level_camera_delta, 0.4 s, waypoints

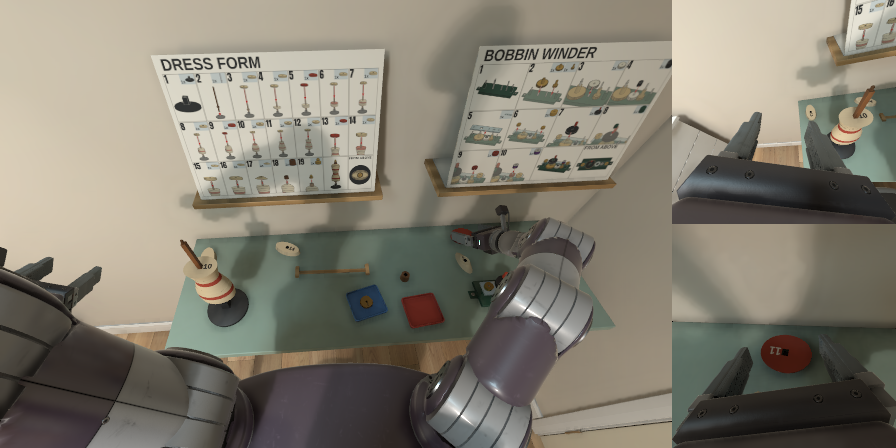R 440 758 582, -25 65 72, 95 1 31, 93. L -454 432 247, -18 54 82, 93 37 -4, 61. Base. Camera 802, 0 77 63, 100 0 0

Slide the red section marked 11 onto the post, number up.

R494522513501501499500 L500500500 B500500500
